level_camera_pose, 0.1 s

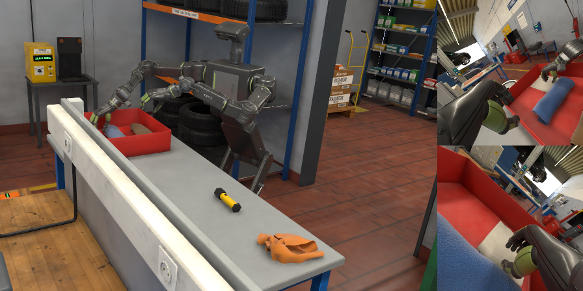R -561 771 2136, -16 98 -13, -75 -21 -63, 26, tips 15 26 124, 21 67 125, 4 67 125, -13 68 122, -28 69 109. L -278 581 1945, -39 91 16, 92 37 11, 32, tips 15 -23 124, 21 -70 125, 4 -70 126, -13 -71 122, -27 -73 109. Base. Camera 1670, 3 36 93, 100 -8 0
R360693784484598487425479437026t500500500i500500500m500500500r500500500l500500500 L430645736461591516592537511032t500500500i500500500m500500500r500500500l500500500 B500500500

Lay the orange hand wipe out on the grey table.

R361689785485598488425481436027t500499500i500501500r500501500l500502500
